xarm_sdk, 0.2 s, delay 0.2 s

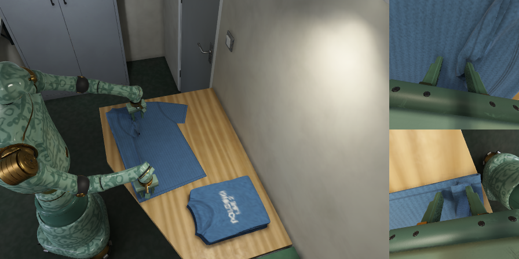R 476 -244 29, -1 0 -100, -99 -12 1, 44. L 540 277 28, 0 0 -100, -99 -13 0, 44. Base. Camera 410 -952 1381, 25 59 -77, 94 -33 5
right.set_servo_cartesian([476.0, -244.0, 28.5, 179.5, 0.3, -83.4])
right.set_gripper_position(343)
left.set_servo_cartesian([539.9, 277.2, 28.0, 179.8, 0.0, -82.5])
left.set_gripper_position(337)
base.move(0.0, 0.0, 0.0)

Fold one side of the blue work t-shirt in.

right.set_servo_cartesian([484.3, -243.6, 27.9, 179.5, 0.4, -83.4])
left.set_servo_cartesian([547.9, 279.1, 27.2, 179.7, 0.0, -82.5])
base.move(0.2, 0.0, 0.0)
